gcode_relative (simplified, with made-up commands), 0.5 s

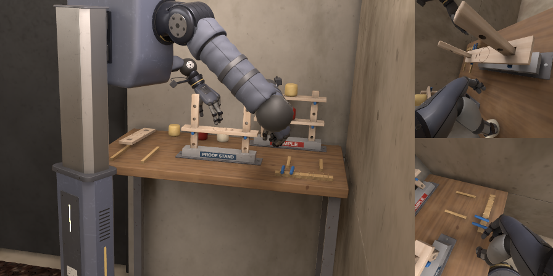R 471 -262 132, 26 59 -76, 40 -79 -47, 10, tips 15 29 124, 15 65 125, 7 43 74, -10 40 66, -22 39 59. L 617 112 128, 34 6 -94, 15 98 11, 80, tips 14 1 124, 24 -94 126, 7 -94 125, -10 -40 66, -21 -39 60. Base. Camera -997 -1102 585, 77 58 -26, 61 -79 3

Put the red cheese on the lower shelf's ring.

T2 G91 G1 X34.8 Y44.2 Z-14.3 A-3.3 B-7.0 C19.6 S80.0
